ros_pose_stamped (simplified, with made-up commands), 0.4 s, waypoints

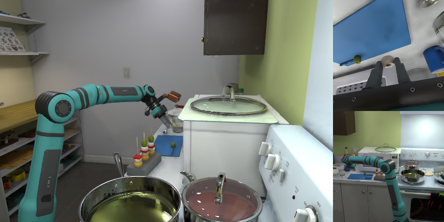R 589 545 94, 59 -19 -79, 31 95 0, 28. Base. Camera 643 -783 491, -5 97 -23, 100 5 -2
pose: {position: {x: 0.5893, y: 0.5447, z: 0.0937}, orientation: {x: 0.150, y: 0.933, z: -0.052, w: 0.323}}
gripper: {position: 0.0282}
base: {forward: 0.0000, left: 0.0000, turn_left: 0.000}

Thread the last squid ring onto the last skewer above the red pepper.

pose: {position: {x: 0.5634, y: 0.4534, z: 0.1437}, orientation: {x: 0.150, y: 0.934, z: -0.051, w: 0.319}}
gripper: {position: 0.0270}
base: {forward: 0.0004, left: 0.0006, turn_left: 0.000}
